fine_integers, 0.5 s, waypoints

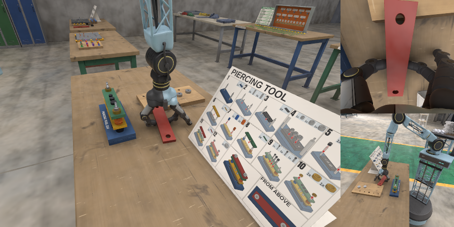R 499 -381 9, 11 1 -99, 38 -92 4, 44, tips 0 -35 159, 30 99 174, 0 32 161, -30 110 168. Base. Camera -144 -483 471, 84 9 -54, 12 -99 1
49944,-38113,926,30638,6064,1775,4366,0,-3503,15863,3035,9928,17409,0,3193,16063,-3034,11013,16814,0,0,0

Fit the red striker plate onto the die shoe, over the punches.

49875,-37812,3203,30824,6091,1747,2934,0,-2229,15343,3034,9486,17631,0,1035,15068,-3034,9852,17453,47,-3,0
